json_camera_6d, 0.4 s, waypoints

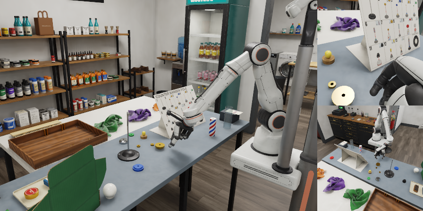R 74 211 1436, -40 85 36, 18 -31 93, 39, tips 21 25 169, 21 109 170, 9 62 106, -14 57 94, -30 56 84. Base. Camera 714, 1 -95 -32
{"arm": {"position": [0.074, 0.211, 1.436], "rotation": [-0.899, -0.437, 0.034, 0.184, -0.307, 0.934], "gripper": 0.039, "thumb": [0.021, 0.025, 0.169], "index": [0.021, 0.109, 0.170], "middle": [0.009, 0.062, 0.106], "ring": [-0.014, 0.057, 0.094], "little": [-0.030, 0.056, 0.084]}, "base": [0.000, 0.000, 0.000]}

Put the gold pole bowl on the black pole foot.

{"arm": {"position": [0.026, 0.205, 1.472], "rotation": [-0.899, -0.437, 0.034, 0.185, -0.306, 0.934], "gripper": 0.039, "thumb": [0.022, 0.024, 0.168], "index": [0.021, 0.109, 0.170], "middle": [0.009, 0.062, 0.106], "ring": [-0.014, 0.057, 0.094], "little": [-0.030, 0.056, 0.085]}, "base": [0.000, 0.000, 0.001]}
